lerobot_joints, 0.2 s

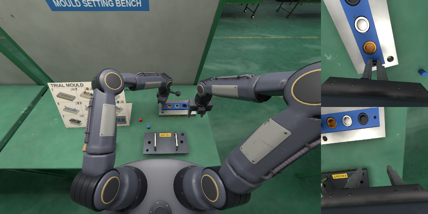R joints -7 22 -1 114 -26 49 24, 403 -201 151, 0 0 -100, 0 -100 0, 64. L joints -11 66 23 71 -46 62 -60, 544 -24 58, 0 0 -100, -94 35 0, 11. Torso joints 577. Base. Head 0 54. Camera 47 -1 731, 58 0 -82, 0 -100 0
{"right_j1.pos": -7.0, "right_j2.pos": 21.7, "right_j3.pos": -1.3, "right_j4.pos": 114.1, "right_j5.pos": -26.4, "right_j6.pos": 49.4, "right_j7.pos": 24.1, "right_grip.pos": 58, "left_j1.pos": -11.4, "left_j2.pos": 66.4, "left_j3.pos": 22.7, "left_j4.pos": 70.8, "left_j5.pos": -45.7, "left_j6.pos": 62.5, "left_j7.pos": -59.8, "left_grip.pos": 10, "t1.pos": 577.2, "forward.pos": 0.0, "left.pos": 0.0, "turn_left.pos": 0.0, "pan.pos": -0.1, "tilt.pos": 54.4}

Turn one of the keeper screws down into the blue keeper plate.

{"right_j1.pos": -7.0, "right_j2.pos": 21.7, "right_j3.pos": -1.3, "right_j4.pos": 114.2, "right_j5.pos": -26.4, "right_j6.pos": 49.4, "right_j7.pos": 24.1, "right_grip.pos": 58, "left_j1.pos": -9.2, "left_j2.pos": 67.4, "left_j3.pos": 27.0, "left_j4.pos": 70.8, "left_j5.pos": -49.6, "left_j6.pos": 64.4, "left_j7.pos": -84.6, "left_grip.pos": 0, "t1.pos": 577.3, "forward.pos": 0.0, "left.pos": 0.0, "turn_left.pos": 0.0, "pan.pos": -0.2, "tilt.pos": 54.3}
